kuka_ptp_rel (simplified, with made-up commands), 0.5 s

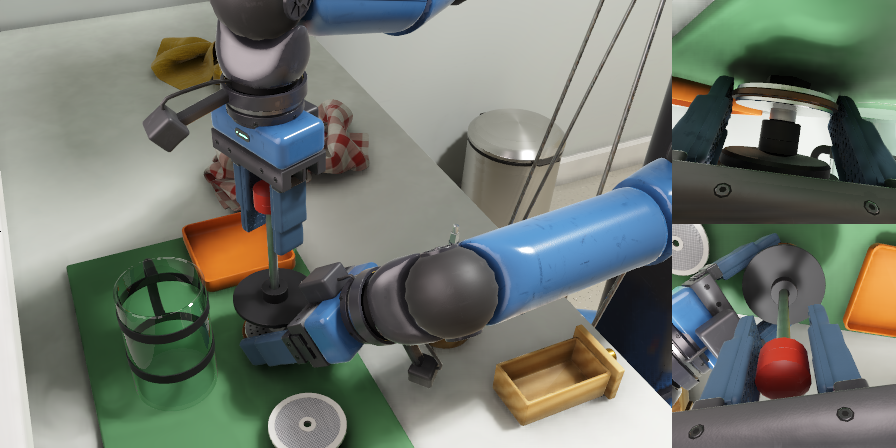R joints -33 47 61 0 -108 -168, 587 110 160, 0 0 -100, 35 -94 0, 36. L joints 6 8 85 48 -69 -69, 586 114 32, 46 -65 -61, 82 57 0, 71. Torso joints 638. Base. Camera 746 624 579, -31 -72 -62, -92 39 1

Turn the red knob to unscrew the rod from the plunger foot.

R: PTP_REL {A1 0.06, A2 0.13, A3 -0.51, A4 0.01, A5 0.39, A6 -0.05}
L: GRIP(64.6)
